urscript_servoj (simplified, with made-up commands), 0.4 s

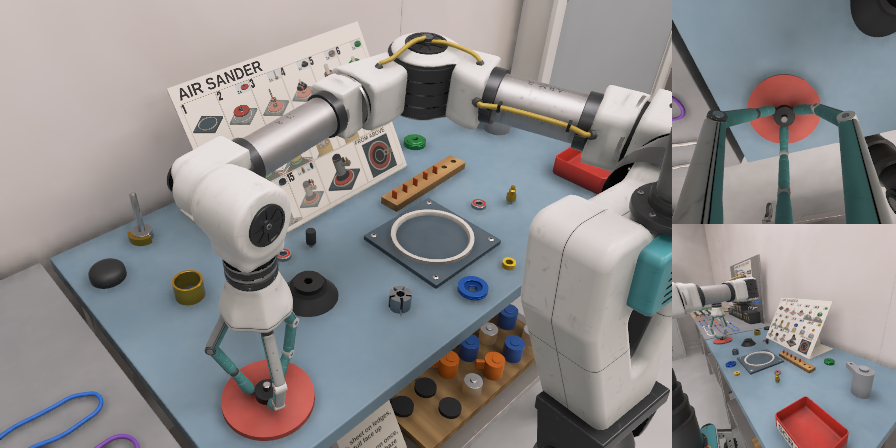R joints 100 -20 -92 83 -85 87 52, 294 298 27, -1 0 -100, -64 -77 0, 32, tips 0 -22 200, 20 11 200, -19 11 200. Torso joints 281. Base. Camera -178 517 705, 64 -45 -62, -58 -81 -1
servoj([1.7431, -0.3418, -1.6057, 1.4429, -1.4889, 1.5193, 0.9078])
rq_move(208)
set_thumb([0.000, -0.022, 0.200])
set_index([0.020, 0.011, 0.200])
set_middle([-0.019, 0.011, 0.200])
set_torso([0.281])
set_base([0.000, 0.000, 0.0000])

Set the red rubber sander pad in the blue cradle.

servoj([1.7519, -0.3344, -1.5959, 1.4512, -1.4826, 1.5260, 0.9089])
rq_move(235)
set_thumb([0.000, -0.014, 0.197])
set_index([0.009, 0.005, 0.197])
set_middle([-0.008, 0.005, 0.197])
